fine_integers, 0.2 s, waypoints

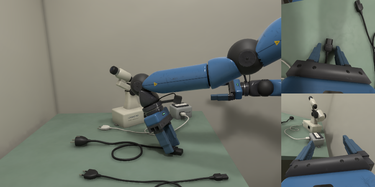R 446 -249 117, 100 1 -6, 4 -90 44, 94. L 587 172 25, -44 10 -89, 23 97 0, 46. Camera 493 870 377, 26 -94 -24, -97 -26 -4
44583,-24914,11729,20398,4840,19196,9400,58691,17172,2455,-3131,-26523,-714,4576

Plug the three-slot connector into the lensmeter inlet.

44574,-24909,11738,20397,4841,19196,9400,58746,17162,2044,-3128,-26569,-717,4576
